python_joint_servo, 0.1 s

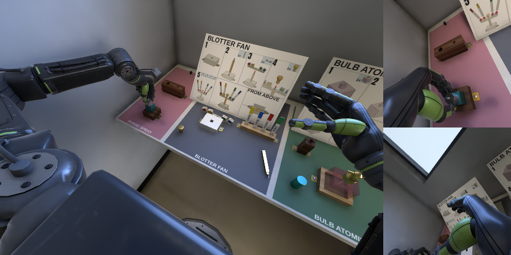R joints 17 16 -4 139 -125 61 -105, 410 -44 328, 9 100 -4, 99 -8 8, 96, tips 15 -12 123, 21 106 124, 4 106 125, -13 107 122, -28 104 102. L joints 70 83 -78 105 66 -63 45, 444 455 89, -17 -3 -99, -94 -30 17, 18, tips 15 -29 124, 24 -63 125, 6 -61 125, -10 -40 58, -21 -40 53. Torso joints 415. Base. Camera 87 39 557, 54 30 -79, 49 -87 0
right.servo_j([0.294, 0.271, -0.075, 2.420, -2.186, 1.067, -1.827])
right.gripper.move(0.096)
right.move_thumb(0.015, -0.012, 0.123)
right.move_index(0.021, 0.106, 0.124)
right.move_middle(0.004, 0.106, 0.125)
right.move_ring(-0.013, 0.107, 0.122)
right.move_little(-0.028, 0.104, 0.102)
left.servo_j([1.230, 1.449, -1.369, 1.828, 1.149, -1.105, 0.780])
left.gripper.move(0.018)
left.move_thumb(0.015, -0.029, 0.124)
left.move_index(0.024, -0.063, 0.125)
left.move_middle(0.006, -0.061, 0.125)
left.move_ring(-0.010, -0.040, 0.058)
left.move_little(-0.021, -0.040, 0.053)
torso.move(0.415)
base.move(0.000, 0.000, 0.000)

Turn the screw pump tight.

right.servo_j([0.294, 0.271, -0.074, 2.420, -2.185, 1.067, -1.827])
left.servo_j([1.210, 1.463, -1.352, 1.747, 1.393, -0.985, 0.216])
left.gripper.move(0.003)
left.move_thumb(0.016, -0.044, 0.120)
left.move_index(0.023, -0.055, 0.123)
left.move_middle(0.006, -0.055, 0.123)
left.move_ring(-0.010, -0.041, 0.057)
left.move_little(-0.021, -0.041, 0.052)
